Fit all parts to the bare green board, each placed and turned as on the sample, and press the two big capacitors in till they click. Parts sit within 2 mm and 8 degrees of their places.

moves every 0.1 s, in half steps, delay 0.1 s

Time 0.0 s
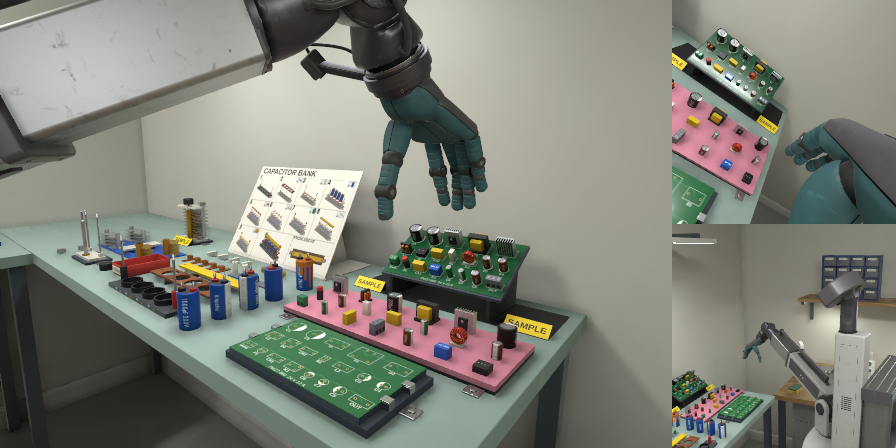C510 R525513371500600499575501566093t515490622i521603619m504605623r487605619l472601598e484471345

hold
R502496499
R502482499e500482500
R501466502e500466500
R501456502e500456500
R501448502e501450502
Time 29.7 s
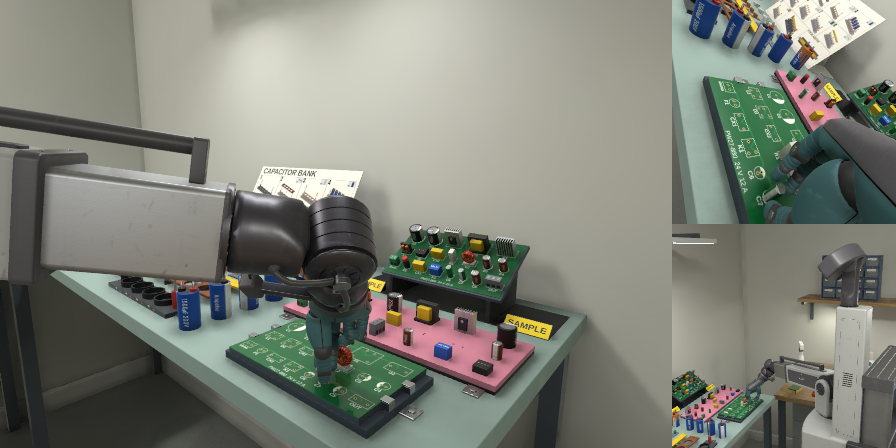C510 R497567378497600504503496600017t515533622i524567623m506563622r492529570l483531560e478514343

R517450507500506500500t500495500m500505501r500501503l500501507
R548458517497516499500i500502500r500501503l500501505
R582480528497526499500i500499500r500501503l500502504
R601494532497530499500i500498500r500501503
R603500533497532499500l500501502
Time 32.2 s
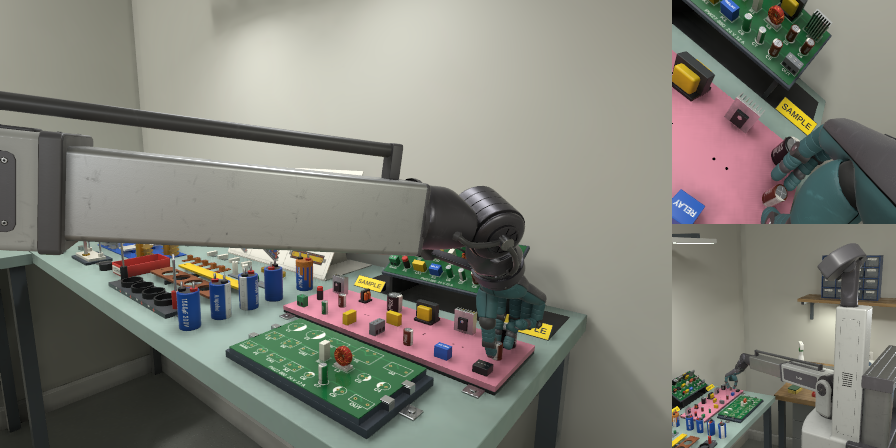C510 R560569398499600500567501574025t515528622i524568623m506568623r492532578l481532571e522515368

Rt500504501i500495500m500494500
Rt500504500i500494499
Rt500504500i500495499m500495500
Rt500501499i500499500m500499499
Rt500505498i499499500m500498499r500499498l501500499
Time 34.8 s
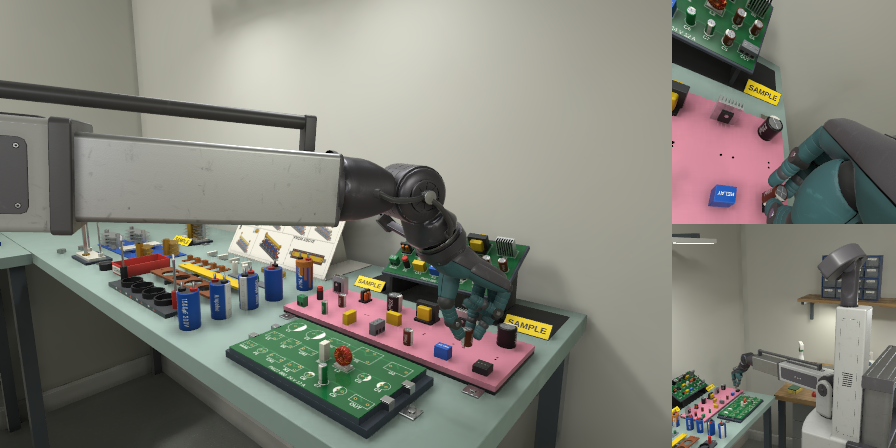C510 R543560390500600501597500523008t515536621i524559622m506559622r492529565l483531557e492507371

R435502468498566501500
R433502469498566501500
R434502471498568501500
R436502470499568503500
R441502472499560503500
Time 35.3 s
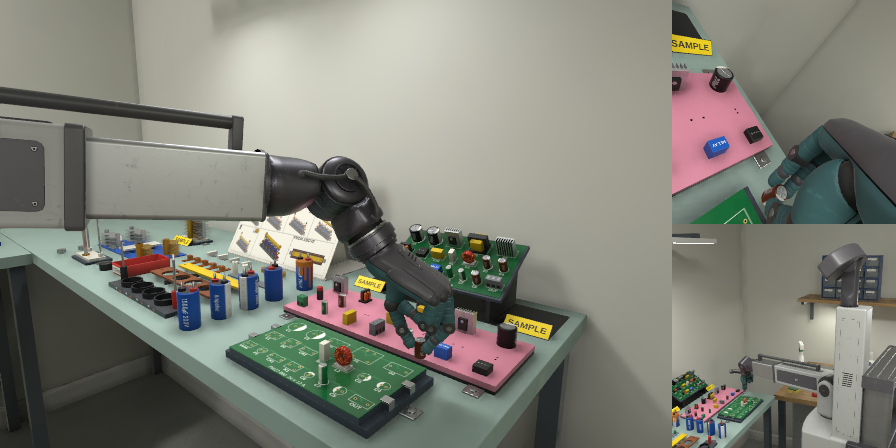C510 R525560382501600501592500460008t515536621i524559622m506559622r492529564l483531556e475507378

R451502477497550503500
R469502486497534503500
R489502493
R497502499499504503500
hold
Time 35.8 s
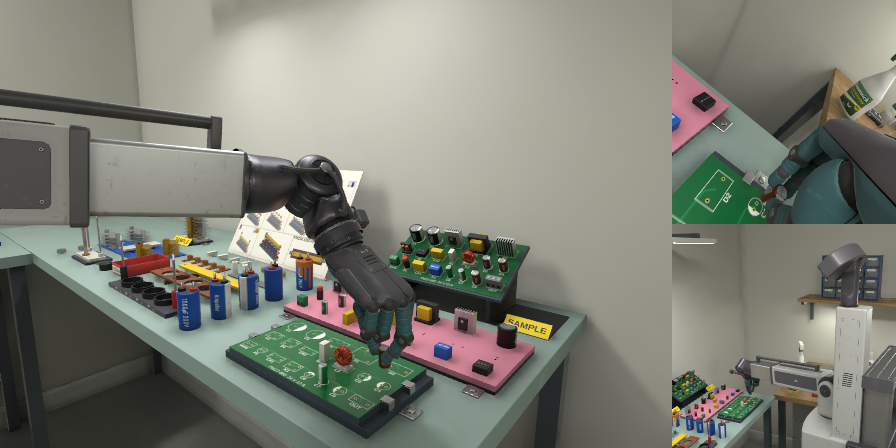C510 R516560377500600500574500433008t515536621i524559622m506559622r492529564l483531556e471507380

hold
R503518501495498504500
R503534503491498505500
R503532503492498503500
R501518502
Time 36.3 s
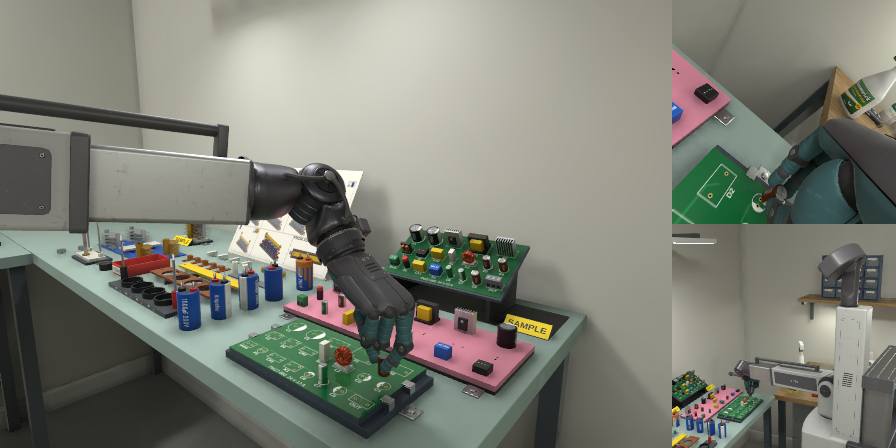C510 R516565377497600496575499434008t515536621i524559622m506559622r492529564l483531556e473512383

R500508500
hold
Rt501507498i499496499m500496499
hold
R500502500t500505499i499497500m500497499r500500499
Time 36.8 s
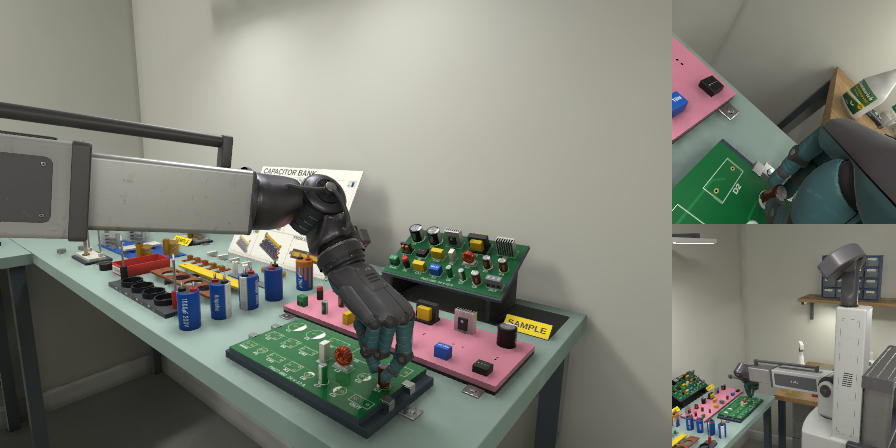C510 R516566377498600495575499434009t516535621i524559622m506559623r492529564l483531556e473513383

R500504500t500502500i500499500m500499500r500500499
R503504501500502500500t500500499i500500499m500500499r499500500
R503502501t500500499i500500499m500501499r499500500
Rt500499499i500501499r500500499
Rt500499500i500502500m500501500r500500499
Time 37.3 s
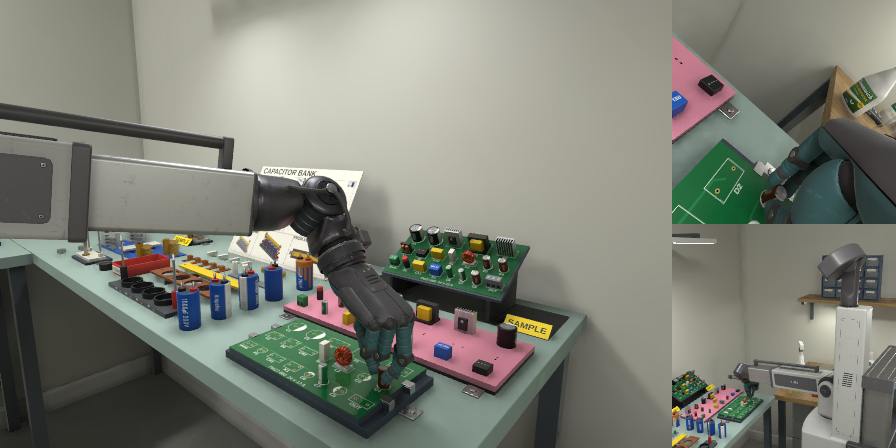C510 R516567377498600495574498433011t515534621i524560622m506560622r492529564l483531556e473513383

Rt500497500i500504500m500504500
hold
Rt500497500i500502500m500504500r500500503l500500502
R500496500t500499501i500501501r500501506l500499506
R501474502t500499501l500500510
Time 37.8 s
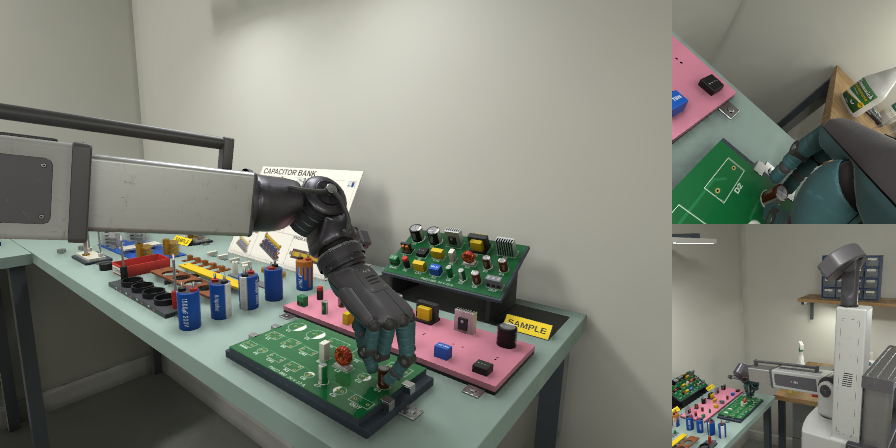C510 R516567377498600495574498433019t515531621i524564622m506565622r492528566l483531558e473513383

R498452511500498500500i499500501r499502509l500500505
R485460546502494499500i499500500l500500503
R472480582502490499500r499501505l500501502
R468494601502488499500i500501500r500501503l500502506
R468500605502488499500
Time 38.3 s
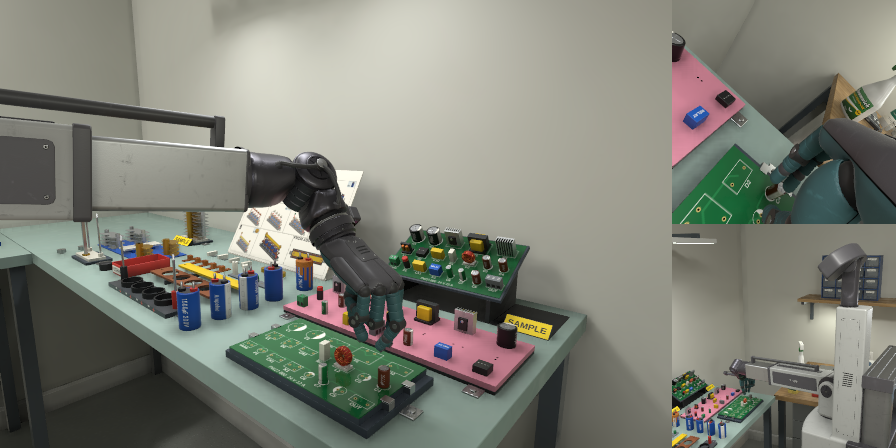C510 R511559390498600496578499437020t515530622i523565623m506565622r491531576l482531566e467506394

R466500606503488501500
R466500606504488501500m500500501
R468500605504488501500l500500501
R467500603504488499500
R467500603504488499500
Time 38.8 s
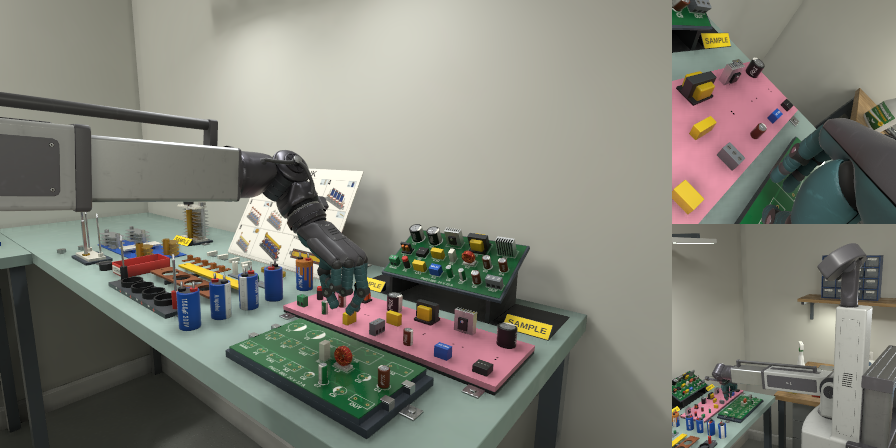C510 R502559419499600498585499447021t515530622i524566623m506565623r492531578l482532570e458506417

R468502601503488501500
R474506582503490501500
R482510557503494501500
R491508529503496501500
hold
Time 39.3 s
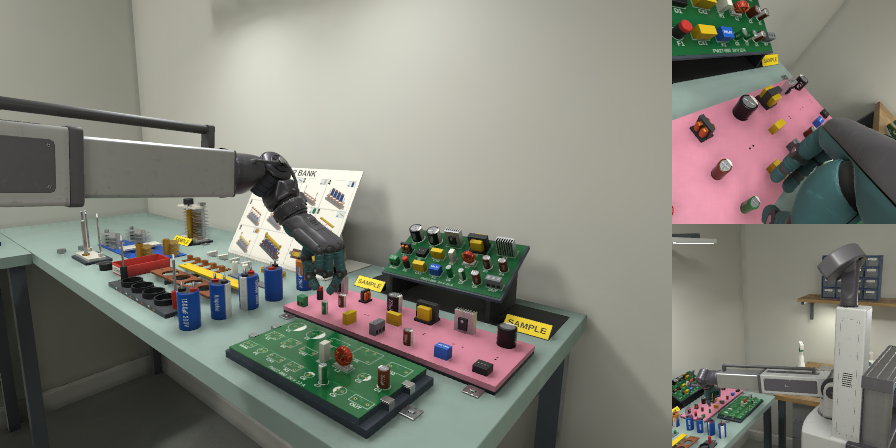C510 R494560442499600499589500454021t515530622i524566623m506565623r492531578l482532570e453507432

hold
hold
R502500499
hold
R502510499
R504530499499500498500
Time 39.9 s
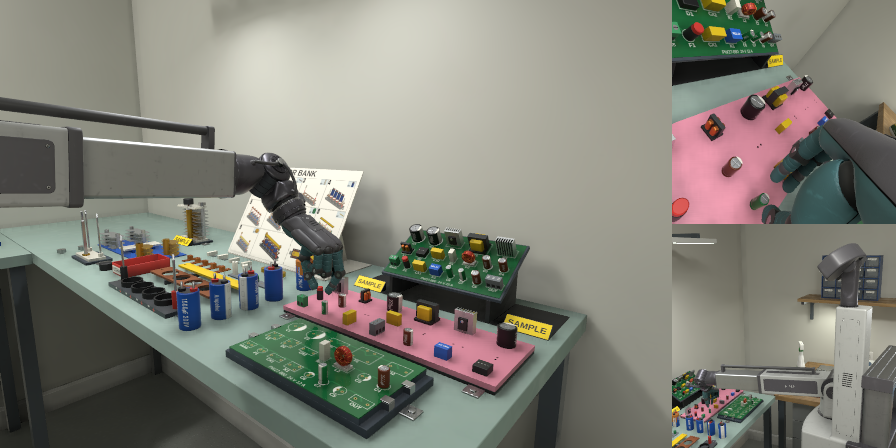C510 R494560442499600500589500455021t515530622i524566623m506565623r492531578l482532570e453508432

R503540497
R503536497
R504522499
R502510499
hold
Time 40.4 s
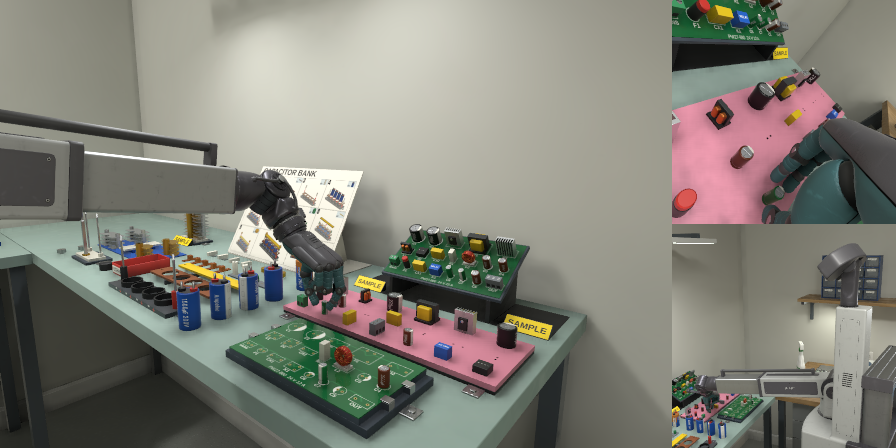C510 R495569441500600499589499455021t515530622i524566623m506565623r492531578l482532570e453515432

Rt500502500i500497500m500497500
Rt500505500i500494499m500494499
Rm500494499
Rt500505500i500496499m500495500
Rt500504500i500499500
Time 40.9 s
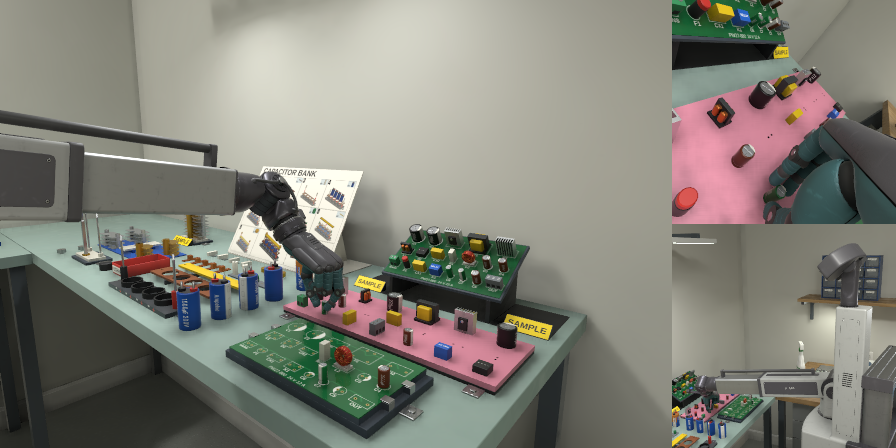C510 R495569441500600499589500455010t515534622i524560622m506559622r492531578l482532570e453515432

Rt500503500
Rt500499500
Rt500499500i500497500
Rt500505499i500499500m500497499r500500499
Rt500507498m500496499r500499496l501499497
